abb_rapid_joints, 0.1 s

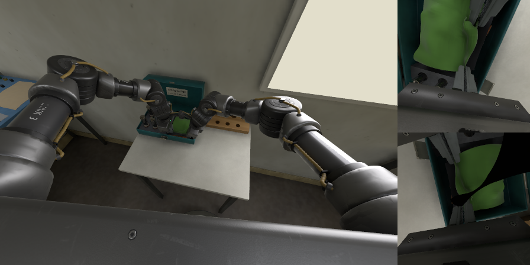R joints 71 -4 -99 62 -51 -12 66, 569 98 39, 17 35 -92, 98 -13 14, 5. L joints 86 21 -122 82 -50 -4 54, 582 200 40, 13 -5 -99, -98 12 -13, 3. Torso joints 828. Base. Head 5 55. Camera 122 6 693, 57 5 -82, 9 -100 0
T_ROB_R: MoveAbsJ [71.5,-3.9,-99.0,61.5,-51.0,-12.3,66.0], vmax, fine, tool0;
T_ROB_R: g_MoveTo 5.5;
T_ROB_L: MoveAbsJ [86.1,21.1,-122.2,81.7,-50.1,-4.1,54.4], vmax, fine, tool0;
T_ROB_L: g_MoveTo 2.8;
Set_torso [827.8];
Set_base [0.0,0.0,0.0];
Set_head [4.9,55.0];

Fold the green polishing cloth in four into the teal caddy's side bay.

T_ROB_R: MoveAbsJ [71.4,-3.8,-98.6,61.1,-51.3,-11.3,65.9], vmax, fine, tool0;
T_ROB_R: g_MoveTo 17.3;
T_ROB_L: MoveAbsJ [86.1,21.0,-122.2,81.5,-50.3,-3.7,54.4], vmax, fine, tool0;
T_ROB_L: g_MoveTo 12.8;
Set_head [5.0,55.0];
